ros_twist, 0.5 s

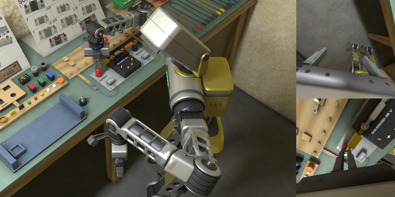R 395 -306 935, 0 0 -100, -100 -1 0, 12. L 293 312 1115, 0 0 -100, 0 -100 0, 110. Base. Camera 277 1031 2279, -6 -64 -76, -100 5 4

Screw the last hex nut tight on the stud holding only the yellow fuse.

right_twist: {linear: {x: 0.000, y: 0.000, z: 0.000}, angular: {x: 0.00, y: 0.00, z: 0.49}}
right_gripper: {position: 0.027}
left_twist: {linear: {x: 0.000, y: 0.000, z: 0.000}, angular: {x: 0.00, y: 0.00, z: 0.00}}
left_gripper: {position: 0.110}
cmd_vel: {linear: {x: 0.000, y: 0.000}, angular: {z: 0.000}}
